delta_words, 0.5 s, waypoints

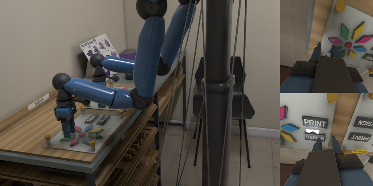R -227 622 1544, 0 100 0, 2 0 100, 35. L -329 622 1237, 1 100 -1, 19 0 98, 35. Base. Camera 1533, -2 35 94, 100 5 0

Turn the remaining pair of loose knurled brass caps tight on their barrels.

R left 34 up 1 away 11 ccw 54 L left 34 away 11 ccw 54 B500500500
